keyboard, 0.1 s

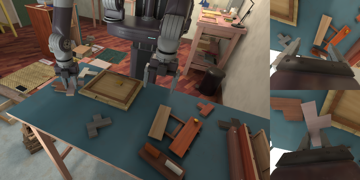R -283 474 568, 0 100 0, 99 0 14, 34. L 121 348 446, 0 100 0, 96 0 -28, 94. Base. Camera 1372, 5 64 76, 100 -8 0

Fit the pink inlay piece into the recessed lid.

R> d20 f2 w19 e6 x8
